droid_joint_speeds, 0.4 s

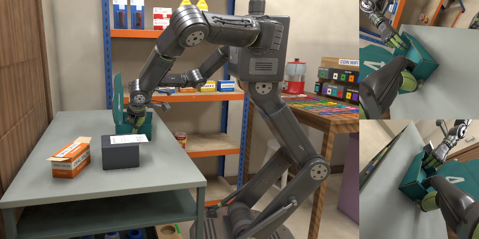R joints 37 32 -48 90 -104 53 113, 504 -66 28, 35 15 -92, -4 99 15, 18, tips 14 37 123, 23 70 124, 6 69 125, -10 44 56, -22 42 51. L joints 97 36 -139 90 -20 16 71, 499 141 23, 32 -1 -95, 8 100 2, 3, tips 17 -35 125, 24 -54 124, 5 -52 123, -10 -44 55, -22 -41 51. Torso joints 422. Base. Camera 343 1208 372, -2 -97 -26, -100 2 2

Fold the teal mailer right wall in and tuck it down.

[0.14, -0.11, -0.19, 0.16, -0.70, 0.25, 0.67, 0.73, 0.000, -0.025, 0.007, 0.000, 0.019, 0.002, 0.001, 0.017, 0.003, 0.000, 0.002, 0.004, 0.000, 0.000, 0.000, 0.00, 0.00, 0.00, 0.00, 0.00, 0.00, 0.00, 1.00, 0.000, 0.000, 0.000, 0.000, 0.000, 0.000, 0.000, 0.000, 0.000, 0.000, 0.000, 0.000, 0.000, 0.000, 0.000, 0.000, 0.000, 0.000, 0.000]
